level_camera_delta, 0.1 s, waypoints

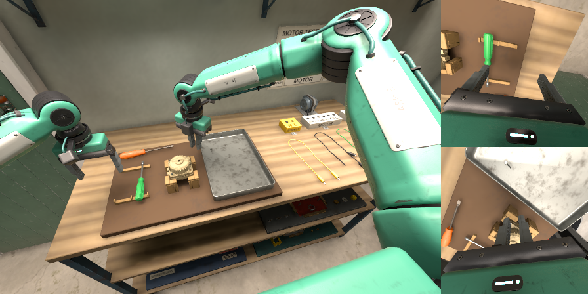R -88 436 483, -1 100 1, 88 1 -47, 17. L -358 421 348, 0 100 0, -97 1 -26, 98. Base. Camera 583, 0 68 73, 100 0 0

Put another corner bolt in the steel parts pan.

R429500403500500499500 L500500500498500500500 B500500500
